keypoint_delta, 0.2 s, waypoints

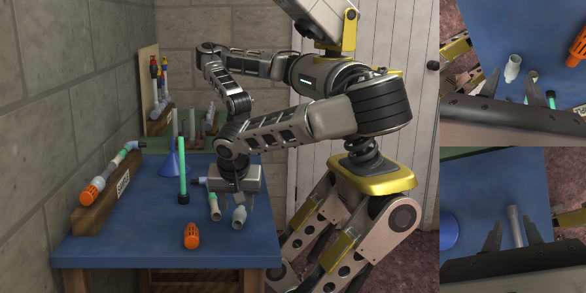R 46 413 1256, -3 89 46, 100 0 6, 40. L 34 413 874, 7 89 45, -99 0 16, 47. Base. Camera 472, -1 29 96, 100 2 0

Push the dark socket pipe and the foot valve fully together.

R500504499500500501500500501 L500504500500500500500500500 B500500500
